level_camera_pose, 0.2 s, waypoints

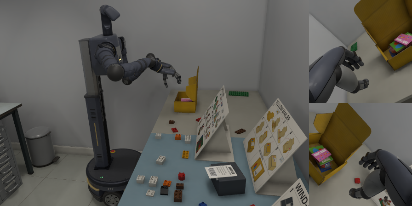R 97 489 1634, 24 97 5, 95 -24 18, 67, tips 15 6 125, 21 88 125, 4 88 125, -13 89 121, -28 90 109. L 99 538 2005, 30 95 -8, -92 31 24, 35, tips 15 -22 124, 21 -72 125, 4 -72 125, -13 -73 121, -27 -74 109. Base. Camera 726, -2 36 93, 100 5 0
R524622659524597505595476518067t500500500i500500500m500500500r500500500l500500500 L525635751530595492408531524035t500500500i500500500m500500500r500500500l500500500 B500500500

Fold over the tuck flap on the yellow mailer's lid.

R524627658524597505595476518068t500499500i500501500 L525640751t500500499r500499500
